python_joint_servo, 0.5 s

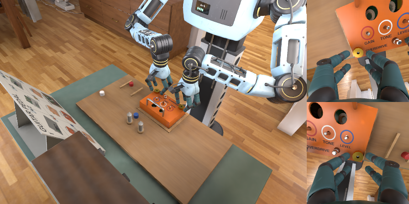R joints 33 24 -61 113 43 -105 146, 343 -55 81, -3 0 -100, 23 -97 -1, 35, tips 18 -25 132, 19 26 131, -19 26 131, -19 -26 131. L joints 38 34 -65 118 51 -102 142, 343 95 88, -4 2 -100, -31 -95 0, 35, tips 19 26 131, 19 -26 131, -19 -25 131, -19 26 131. Torso joints 707. Base. Camera 875 367 665, -54 -46 -71, -68 73 5
right.servo_j([0.569, 0.427, -1.073, 1.980, 0.756, -1.841, 2.547])
right.gripper.move(0.035)
right.move_thumb(0.018, -0.025, 0.132)
right.move_index(0.019, 0.026, 0.131)
right.move_middle(-0.019, 0.026, 0.131)
right.move_ring(-0.019, -0.026, 0.131)
left.servo_j([0.657, 0.594, -1.127, 2.056, 0.890, -1.787, 2.480])
left.gripper.move(0.035)
left.move_thumb(0.019, 0.026, 0.131)
left.move_index(0.019, -0.026, 0.131)
left.move_middle(-0.019, -0.025, 0.131)
left.move_ring(-0.019, 0.026, 0.131)
torso.move(0.707)
base.move(0.000, 0.000, 0.000)

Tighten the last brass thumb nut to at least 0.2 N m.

right.servo_j([0.572, 0.419, -1.081, 1.962, 0.755, -1.845, 2.545])
right.gripper.move(0.037)
right.move_thumb(0.018, -0.028, 0.132)
right.move_index(0.019, 0.025, 0.131)
right.move_middle(-0.019, 0.025, 0.130)
right.move_ring(-0.019, -0.025, 0.131)
left.servo_j([0.643, 0.590, -1.123, 2.048, 0.878, -1.778, 2.519])
left.gripper.move(0.034)
left.move_thumb(0.019, 0.025, 0.131)
left.move_index(0.019, -0.025, 0.131)
left.move_ring(-0.019, 0.025, 0.131)
